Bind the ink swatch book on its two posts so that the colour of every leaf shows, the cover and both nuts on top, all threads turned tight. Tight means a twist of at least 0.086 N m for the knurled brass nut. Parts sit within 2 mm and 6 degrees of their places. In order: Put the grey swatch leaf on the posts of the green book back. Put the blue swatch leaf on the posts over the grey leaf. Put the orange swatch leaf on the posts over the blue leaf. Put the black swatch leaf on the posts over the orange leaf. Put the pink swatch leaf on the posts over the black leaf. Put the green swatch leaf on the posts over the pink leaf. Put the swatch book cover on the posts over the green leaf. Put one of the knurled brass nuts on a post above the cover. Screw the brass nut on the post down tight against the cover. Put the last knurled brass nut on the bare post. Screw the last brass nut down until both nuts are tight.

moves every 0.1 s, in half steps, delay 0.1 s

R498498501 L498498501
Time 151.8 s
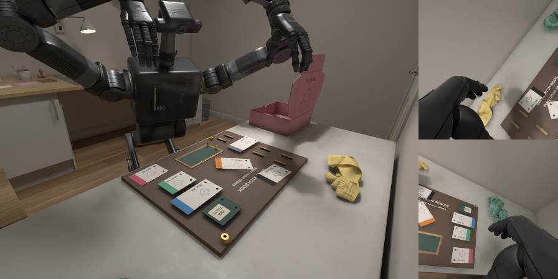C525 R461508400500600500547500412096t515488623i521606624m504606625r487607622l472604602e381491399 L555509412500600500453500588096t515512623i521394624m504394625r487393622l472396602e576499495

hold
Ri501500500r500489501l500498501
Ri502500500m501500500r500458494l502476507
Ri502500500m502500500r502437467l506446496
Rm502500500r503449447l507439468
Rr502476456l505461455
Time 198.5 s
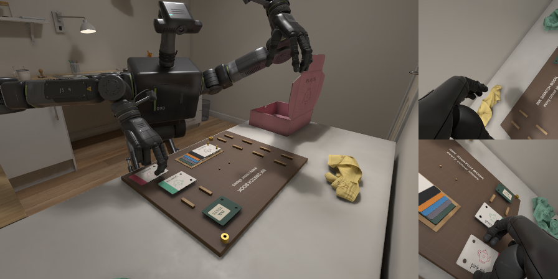C525 R464576379500600500579500439051t515513624i524580625m506580625r490540566l479539559e365533390 L555509412500600500453500588096t515512623i521394624m504394625r487393622l472396602e576499495

hold
hold
R503496503
hold
hold
R500498500
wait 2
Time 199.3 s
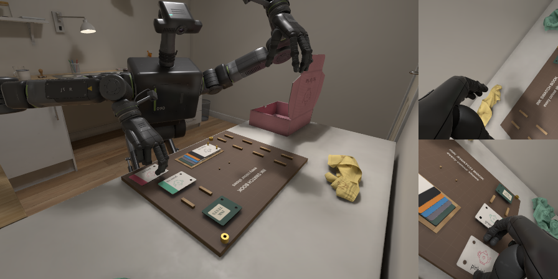C525 R465576379500600500579500439051t515513624i524580625m506580625r490540566l479539559e366533389 L555509412500600500453500588096t515512623i521394624m504394625r487393622l472396602e576499495

R500502503
R500506503
R500510503
R498508501
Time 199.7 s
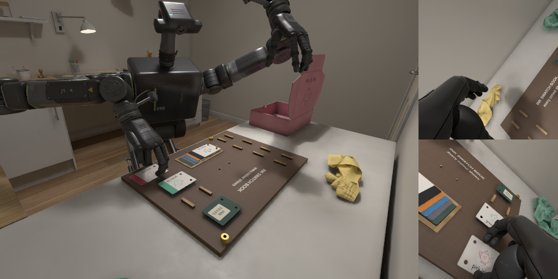C525 R465578379500600500579500439051t515513624i524580625m506580625r490540566l479539559e366533389 L555509412500600500453500588096t515512623i521394624m504394625r487393622l472396602e576499495

R498508501
R498508501498500501500
hold
hold
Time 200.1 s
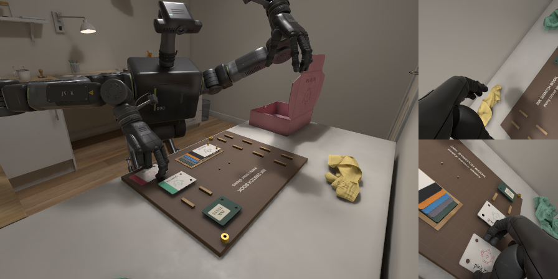C525 R464579379499600499579500439051t515513624i524580625m506580625r490540566l479539559e366534389 L555509412500600500453500588096t515512623i521394624m504394625r487393622l472396602e576499495

hold
Rt500503500i500498500m500497500
Rt500505500i500495500m500495500
hold
Rt500505500i500495500m500495500
Rt500505500i500495500m500495500
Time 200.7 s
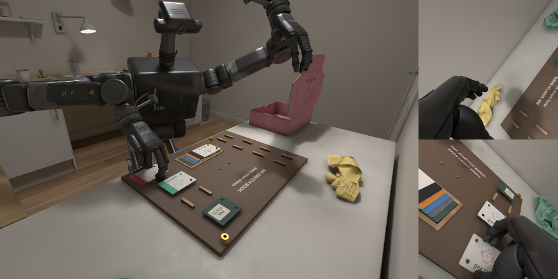C525 R465579379500600499579500439046t515516624i524576625m506577625r490540566l479539559e366534389 L555509412500600500453500588096t515512623i521394624m504394625r487393622l472396602e576499495

Rm500495500
Rt500499500i500495500m500499500
Rt500504500i500499500m500497499
Rt501510498i499496499m500495498r500500497l500501498
Rt501516497i499493498m500492497l501500497
Rt501517497r500500497l501500497
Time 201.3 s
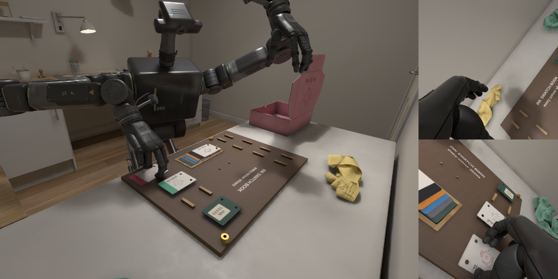C525 R465579379500600499579499439043t515517624i524574625m506577625r490540565l479539558e366534389 L555509412500600500453500588096t515512623i521394624m504394625r487393622l472396602e576499495

Ri499492499m500491498r500500497l501500498
Rr500500497l500500498
Rr500500497l500500498
R500500503r500500497l500500498
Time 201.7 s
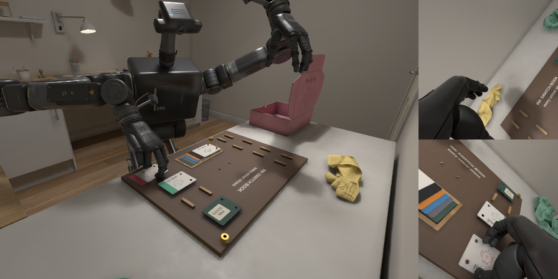C525 R465579379500600499579500439043t515517624i524574625m506577625r490540561l479539555e366534389 L555509412500600500453500588096t515512623i521394624m504394625r487393622l472396602e576499495

R500488503
R502472506r500501497l500501498
R520448517
R541436536500502500500
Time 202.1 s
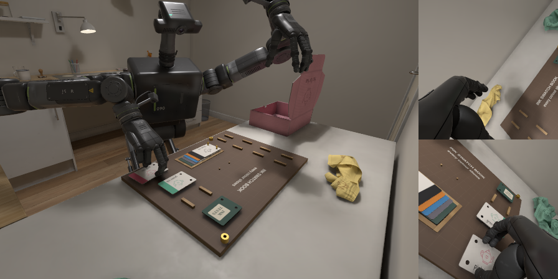C525 R465575380499600499579500439043t514517624i524574625m506577626r491541558l479540553e368532388 L555509412500600500453500588096t515512623i521394624m504394625r487393622l472396602e576499495

R561446553500504500500r499501499l500501499e576456469
R574462566500506500500e598456467
R582476572500506500500e616460470
R584488571500506500500r500501499l500501499e621468476
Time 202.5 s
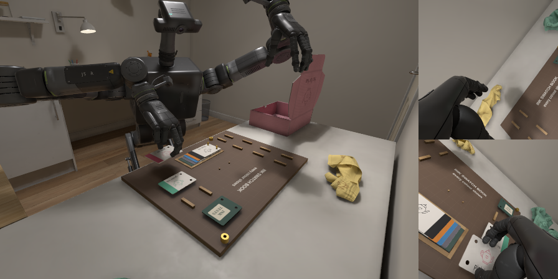C525 R479565391500600499577500437043t514517624i524574625m506577626r490542557l478541552e388523382 L555508412500600500453500588096t515512623i521394624m504394625r487393622l472396602e576499495

R584498571499506498500e627474486
R580508569499506498500e621482494
R567520561e606492501
R553528547502504499500
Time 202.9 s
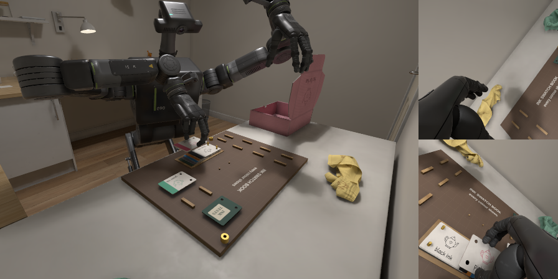C525 R496566406500600498574499433043t514517624i524574625m506577626r490542556l478542551e413518380 L555509412500600500453500588096t515512623i521394624m504394625r487393622l472396602e576498495

R532528528
R513520512
R501510504
hold
